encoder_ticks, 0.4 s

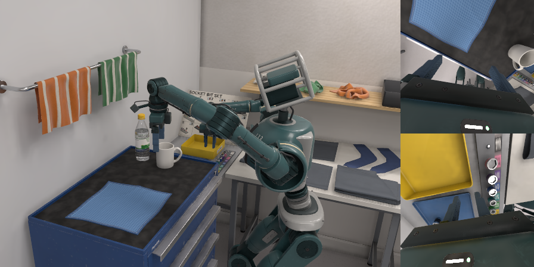R joints 111 98 -115 107 -94 86 117, 331 -507 91, 0 0 -100, -96 29 0, 35. L joints 136 24 -117 72 -50 98 -139, 493 156 384, 0 0 -100, 0 -100 0, 110. Torso joints 360. Base. Camera 254 1513 973, 6 -93 -37, -100 -7 2
3310,3158,737,3260,982,3031,3377,35,3592,2318,714,2866,1484,3165,466,110,360,0,0,2048

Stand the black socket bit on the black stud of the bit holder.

3289,2982,705,3153,1042,2964,3430,35,3592,2318,714,2866,1484,3165,465,110,360,0,0,2048
